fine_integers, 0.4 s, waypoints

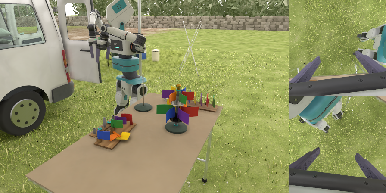R 301 -128 1136, -3 4 -100, 81 59 0, 128. L 402 158 1157, 7 -19 -98, -93 -36 0, 128. Base. Camera 1321 1674 1527, -63 -68 -38, -73 68 -1
30089,-12814,113577,-13994,-27598,-359,12800,40206,15833,115663,24868,-17031,2520,12800,0,0,0

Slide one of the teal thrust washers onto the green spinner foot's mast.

30063,-12809,113558,-13999,-27611,-370,12800,40139,15802,115693,24969,-16945,2516,12800,4040,373,1517
